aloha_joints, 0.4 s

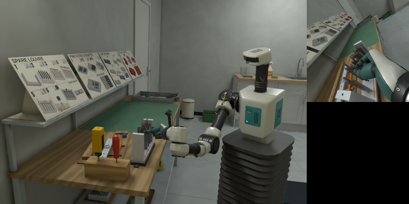R joints 56 -8 62 -85 -109 157, 586 -339 148, 45 -84 -29, -89 -46 -6, 0, tips 15 39 124, 17 52 125, 6 45 63, -10 43 56, -22 42 51. Torso joints 224. Base. Camera 1362 501 580, -68 -69 -23, -72 70 2
[0.979, -0.146, 1.077, -1.490, -1.894, 2.735, 0.00, 0.015, 0.039, 0.124, 0.017, 0.052, 0.125, 0.006, 0.045, 0.063, -0.010, 0.043, 0.056, -0.022, 0.042, 0.051, 0.224, 0.000, 0.000, 0.000]

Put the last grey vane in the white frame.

[0.971, -0.141, 1.073, -1.482, -1.890, 2.747, 0.00, 0.019, 0.065, 0.112, 0.022, 0.027, 0.112, 0.006, 0.044, 0.063, -0.010, 0.043, 0.056, -0.021, 0.041, 0.051, 0.224, 0.000, 0.000, 0.000]
